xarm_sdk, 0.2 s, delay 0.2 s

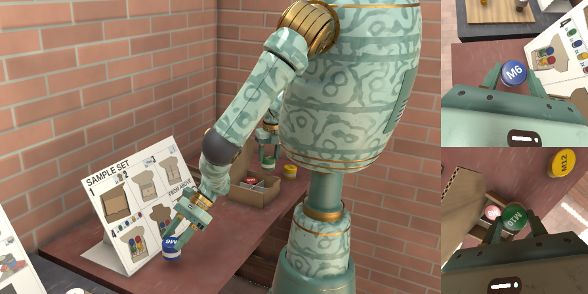R 300 -257 135, 6 -7 -100, -68 -73 1, 52. L 327 341 88, 28 69 -67, 93 -37 1, 53. Base. Camera -297 1161 784, 46 -81 -37, -86 -50 1
right.set_servo_cartesian([299.7, -257.3, 134.7, 179.5, -5.0, -43.1])
right.set_gripper_position(405)
left.set_servo_cartesian([327.1, 340.7, 88.1, 179.6, -47.8, 68.5])
left.set_gripper_position(411)
base.move(0.0, 0.0, 0.0)

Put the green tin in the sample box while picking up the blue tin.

right.set_servo_cartesian([287.5, -161.7, 131.5, 179.7, -7.2, -44.5])
right.set_gripper_position(328)
left.set_servo_cartesian([327.1, 340.6, 88.3, 179.6, -47.8, 68.5])
left.set_gripper_position(334)
